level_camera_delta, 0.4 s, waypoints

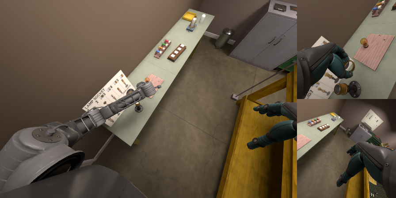R 301 279 50, 0 100 0, 57 0 82, 96, tips 15 -12 123, 21 106 124, 4 106 125, -13 107 122. L -40 696 396, -1 100 -1, 50 0 -87, 39, tips 15 -16 124, 24 -70 126, 7 -69 125, -10 -42 56. Base. Camera 1747, 0 90 43, 100 0 0

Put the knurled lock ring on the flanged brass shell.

R498501498500500500500 L498502497500500500485t501484497i499508498m500507497r500500501 B425497499
